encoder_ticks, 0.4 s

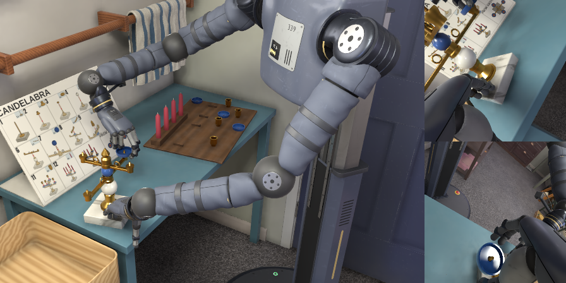R joints 41 43 -48 73 93 -91 -102, 475 -268 164, 0 0 -100, -50 87 0, 62, tips 15 8 124, 24 85 126, 6 85 125, -10 42 59, -22 41 54. L joints 31 0 -42 49 67 -46 -77, 527 -67 32, 12 -15 -98, -13 98 -17, 96, tips 15 12 123, 21 -106 124, 4 -106 125, -13 -107 122, -28 -104 102. Torso joints 847. Base. Camera 735 935 882, -36 -79 -49, -91 40 3
2512,2533,1499,2880,3105,1010,883,62,15,8,124,24,85,126,6,85,125,-10,42,59,-22,41,54,2398,2052,1569,2606,2805,1522,1175,96,15,12,123,21,-106,124,4,-106,125,-13,-107,122,-28,-104,102,847,0,0,2048

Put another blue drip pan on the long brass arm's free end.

2514,2533,1500,2879,3106,1007,884,63,15,7,124,24,85,126,6,86,125,-10,41,64,-21,40,58,2401,2050,1566,2599,2800,1520,1179,96,15,12,123,22,-106,124,4,-103,126,-13,-107,122,-28,-104,102,847,0,0,2048
